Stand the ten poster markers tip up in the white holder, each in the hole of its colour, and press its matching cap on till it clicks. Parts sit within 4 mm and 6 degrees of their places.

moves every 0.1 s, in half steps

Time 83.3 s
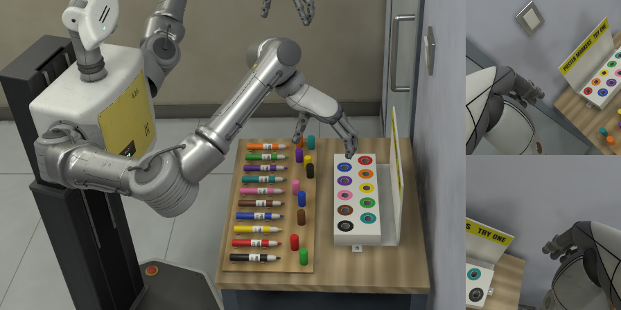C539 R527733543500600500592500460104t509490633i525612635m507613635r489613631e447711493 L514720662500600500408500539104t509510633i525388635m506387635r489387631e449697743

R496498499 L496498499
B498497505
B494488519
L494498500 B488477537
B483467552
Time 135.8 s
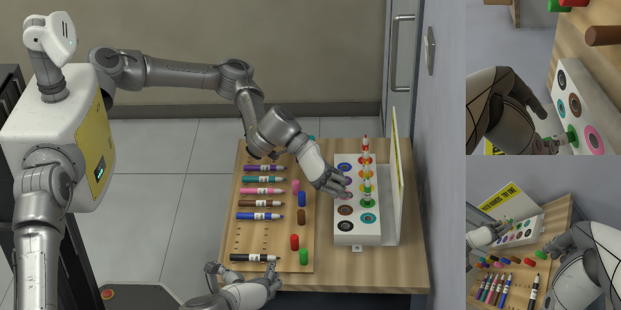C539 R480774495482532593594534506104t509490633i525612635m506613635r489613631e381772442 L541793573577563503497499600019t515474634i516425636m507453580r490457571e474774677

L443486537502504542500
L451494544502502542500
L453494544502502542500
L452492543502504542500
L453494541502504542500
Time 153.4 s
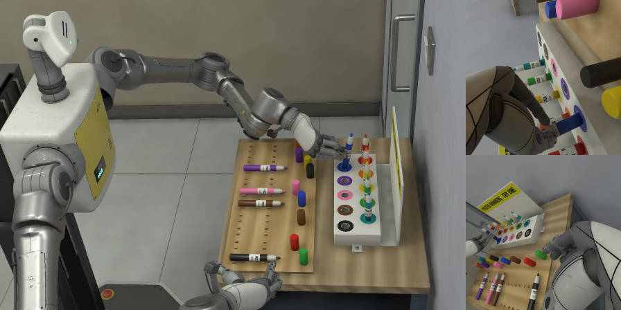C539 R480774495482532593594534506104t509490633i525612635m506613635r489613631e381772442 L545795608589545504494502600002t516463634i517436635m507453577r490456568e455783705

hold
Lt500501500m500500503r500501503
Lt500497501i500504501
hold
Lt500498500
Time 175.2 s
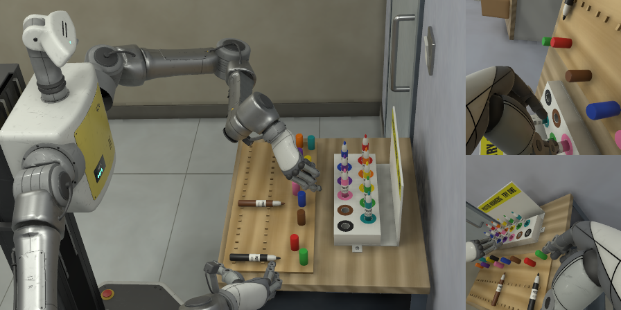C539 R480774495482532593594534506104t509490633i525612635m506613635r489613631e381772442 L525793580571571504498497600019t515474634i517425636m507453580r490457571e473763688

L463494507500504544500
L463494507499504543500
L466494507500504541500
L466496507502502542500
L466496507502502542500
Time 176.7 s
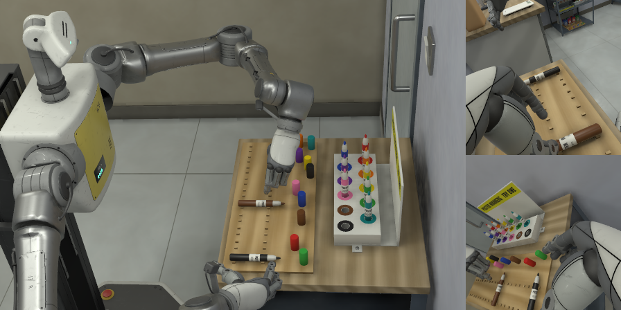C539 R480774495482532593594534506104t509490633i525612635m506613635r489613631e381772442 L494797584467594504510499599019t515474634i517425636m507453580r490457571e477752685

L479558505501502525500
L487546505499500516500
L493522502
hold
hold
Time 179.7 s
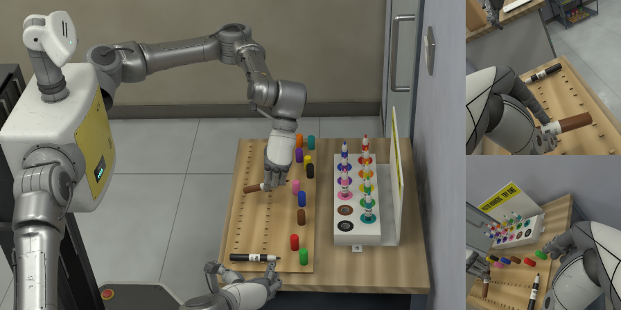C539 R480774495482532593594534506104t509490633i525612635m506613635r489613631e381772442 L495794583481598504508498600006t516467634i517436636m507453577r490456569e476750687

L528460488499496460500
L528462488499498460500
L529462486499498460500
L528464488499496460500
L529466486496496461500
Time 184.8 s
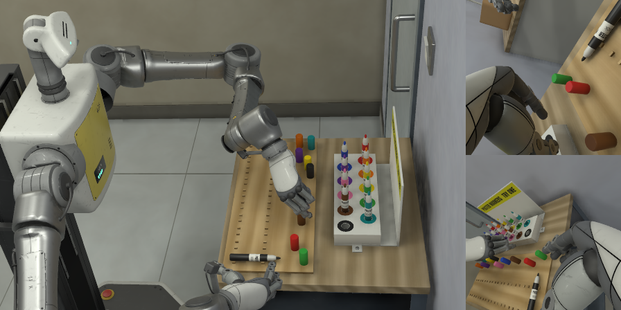C539 R480774495482532593594534506104t509490633i525612635m506613635r489613631e381772442 L517793557555584502500498600019t515474634i517425636m507453580r490457571e481756667

L459494470500504541500
L461496472500504541500
L461496472500504541500
L461496472501504540500
L461496472501504540500
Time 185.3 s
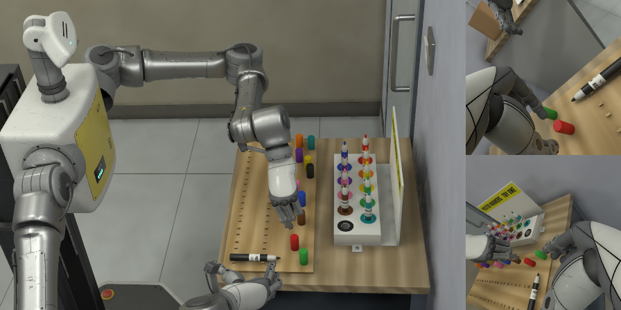C539 R480774495482532593594534506104t509490633i525612635m506613635r489613631e381772442 L505793548518598502505497600019t515474634i517425636m507453580r490457571e483751659

L461498472501502540500
L461498472500502541500
L461500472500504541500
L459500470501504540500
L459506470501504540500
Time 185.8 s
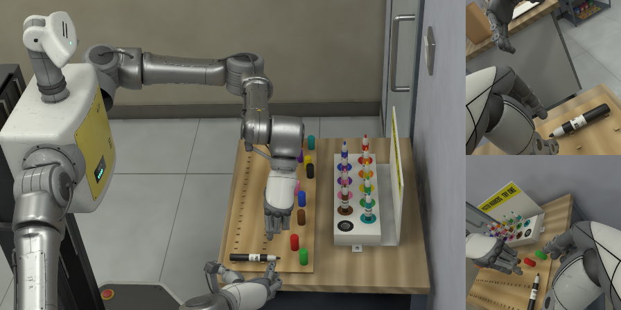C539 R480774495482532593594534506104t509490633i525612635m506613635r489613631e381772442 L494794540483598503508498600019t515474634i517425636m507453580r490457571e483753648

L462524476500504538500
L467546486500504535500
L476556494501502528500
L483554501501500520500
L490534502500500511500
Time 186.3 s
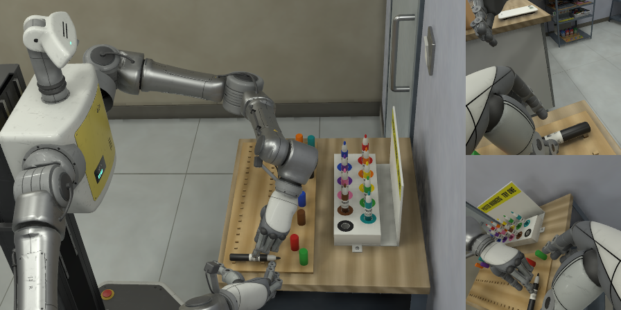C539 R480774495482532593594534506104t509490633i525612635m506613635r489613631e381772442 L486804536456590505511500599019t515474634i517425636m507453580r490457571e481764641

hold
L497498503
hold
L499500501t500498500i499503500
L500512503t501494500i500506500
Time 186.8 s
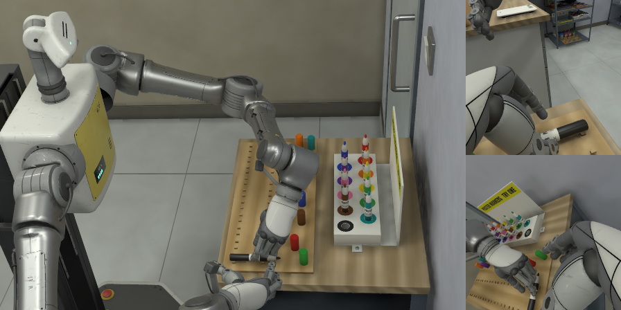C539 R480774495482532593594534506104t509490633i525612635m506613635r489613631e381772442 L485806537455589505511500599018t515473634i516425636m507453580r490457571e480765640

L500526503i500507500
L500528503501500499500t501495500i501507500e496506496
L500522503t501496500i501507500
Lt501496500i501507500
L497504503t501496500i500502499
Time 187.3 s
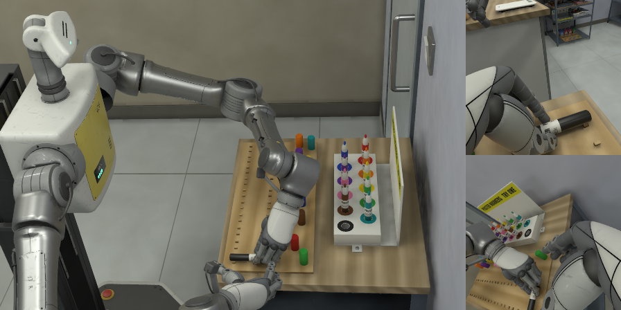C539 R480774495482532593594534506104t509490633i525612635m506613635r489613631e381772442 L486812537455589505511500599006t516465634i517434637m507453580r490457571e480767640

Lt500498500
Lt500498499i500506498m500500499r500500499
Lm500500498r500500498
hold
Lm500500498
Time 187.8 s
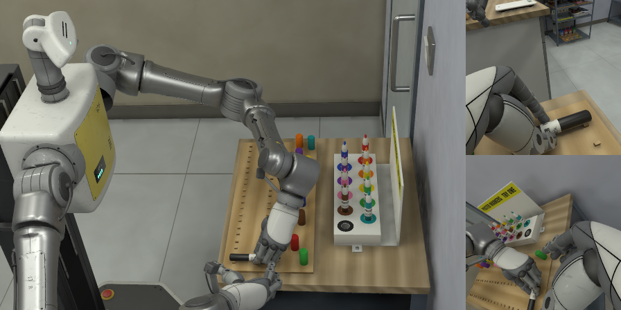C539 R480774495482532593594534506104t509490633i525612635m506613635r489613631e381772442 L486812537455589505511500599005t516465634i517435636m507453578r490457569e480767640

hold
hold
L497490503500500497500
L497480503500500494500
L497468503500498492500
L497456503500498489500
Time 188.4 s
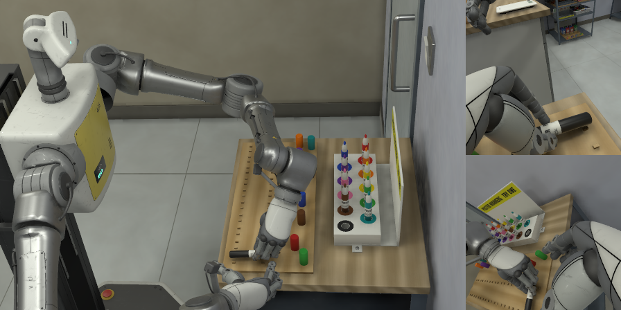C539 R480774495482532593594534506104t509490633i525612635m506613635r489613631e381772442 L486808537459591505510499599006t516466634i517436636m507453577r490457569e480765641

L500444503498498485500
L503438506498498479500
L513444509499498472500
L525452515499498466500
L532456516497498462500
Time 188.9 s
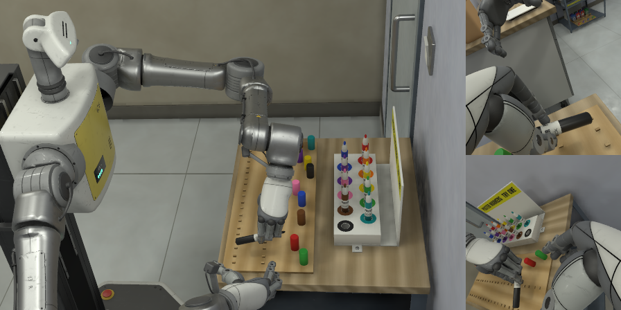C539 R480774495482532593594534506104t509490633i525612635m506613635r489613631e381772442 L490795538481598503508498600006t516466634i517436636m507453577r490457569e483755646

L532460516499496460500
L532462516499496460500e505458521
L530464517499496460500
L532462516499498460500
L533466517499498460500
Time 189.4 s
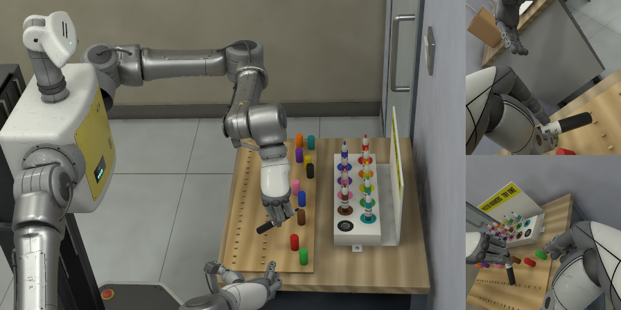C539 R480774495482532593594534506104t509490633i525612635m506613635r489613631e381772442 L501785542516599502505497600006t516466634i517436636m507453577r490457569e484745652

L533472517499496460500
L535480519500496462500
L536486517500496462500
L539494517499496460500
L537498518499498460500
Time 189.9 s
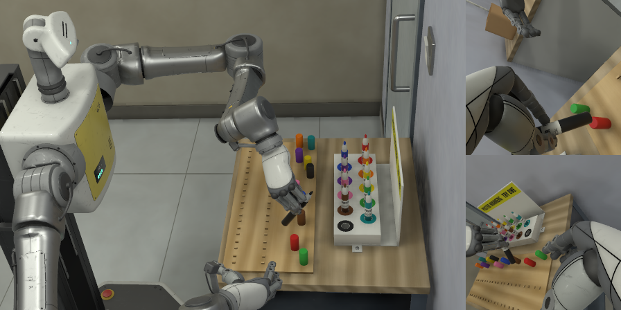C539 R480774495482532593594534506104t509490633i525612635m506613635r489613631e381772442 L512781546549587502500497600006t516466634i517436636m507453577r490457569e484743657

L539502520499498460500
L539504517499496460500
L539506517499496460500
L543508518499496460500
L552512518499496460500
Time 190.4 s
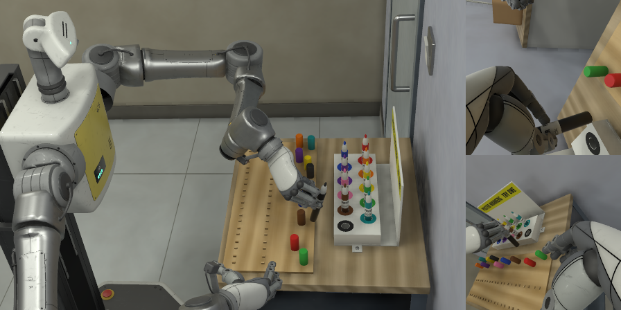C539 R480774495482532593594534506104t509490633i525612635m506613635r489613631e381772442 L524782550575566504496499600006t516466634i517436636m507453577r490457569e483751661

L561518516499496460500
L568526515497498462500
L556534511498498470500
L534538507499498480500e490544496
L514526505
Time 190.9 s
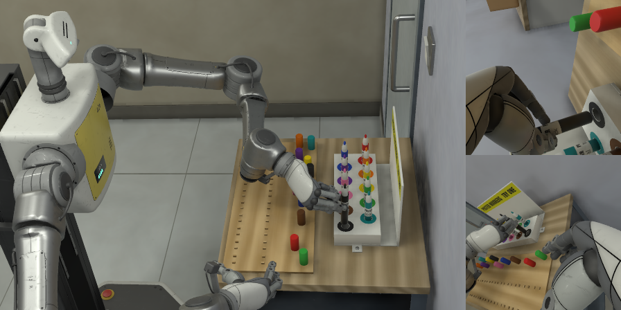C539 R480774495482532593594534506104t509490633i525612635m506613635r489613631e381772442 L538788552588547505494501600006t516466634i517436636m507453577r490457569e480764661

hold
hold
hold
L497502500501500499500
L496506499
L496510499
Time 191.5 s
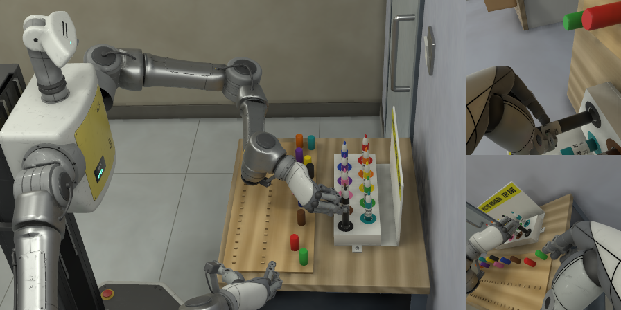C539 R480774495482532593594534506104t509490633i525612635m506613635r489613631e381772442 L538790552589545505494500600006t516466634i517436636m507453577r490457569e480765661

L497514500
L499520501
L497524503
L497516503
hold
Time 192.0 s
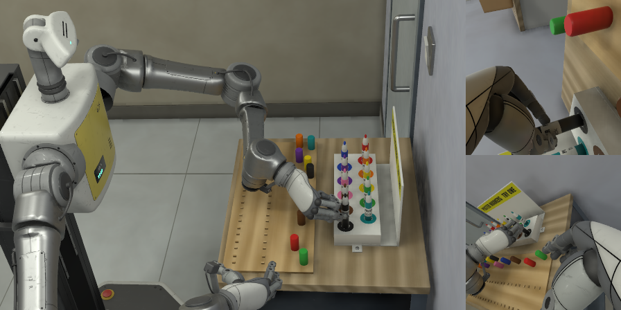C539 R480774495482532593594534506104t509490633i525612635m506613635r489613631e381772442 L538795552589545505494500600006t516466634i517436636m507453577r490457569e479769661

hold
hold
L500508503499500501500t500498500i500502500
L500516503497500503500t500501500i500501500
L500520503i500499500
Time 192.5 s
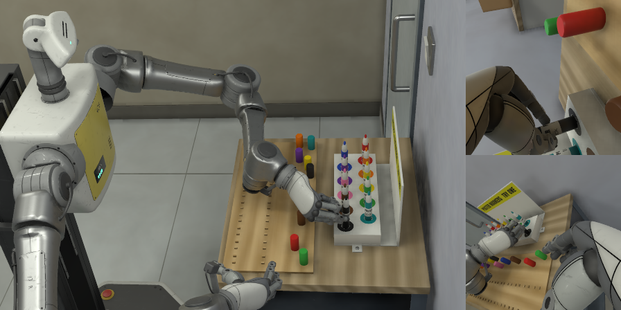C539 R480774495482532593594534506104t509490633i525612635m506613635r489613631e381772442 L538798552589546505494501600007t516467635i517436636m507453577r490457569e479771661

L499514501
L497508503t500501500i500498500
L497504503
Lt499505500i499495500
L496496502t499507500i499490500m500500501r500500501
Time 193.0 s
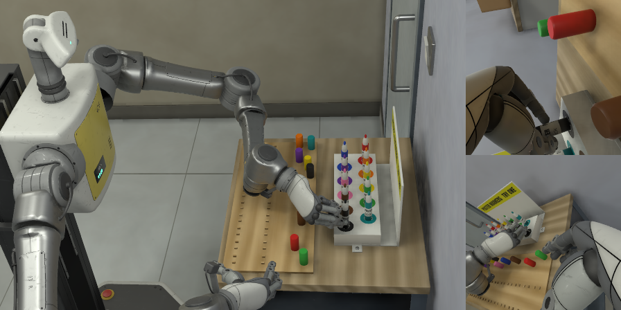C539 R480774495482532593594534506104t509490633i525612635m506613635r489613631e381772442 L538800552589546505494501600010t515469634i517433636m507453577r490457569e478773661

L477484501497496506500m500500502
L459472500493490513500t500502500r500500502
L443464496489484520500m500500502
L440462494487480526500e506488476
L453472492485478527500e506490470
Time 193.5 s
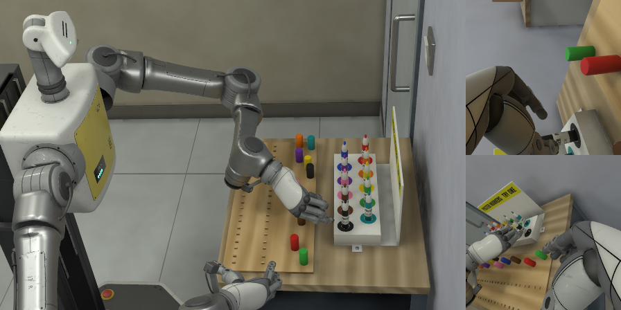C539 R480774495482532593594534506104t509490633i525612635m506613635r489613631e381772442 L528794551581558509484507598020t514474634i516425636m507453580r490457571e479771659

L470482491485478527500
L480490492485478527500
L483490492485478527500
L483492492485478527500
L483492492485478527500
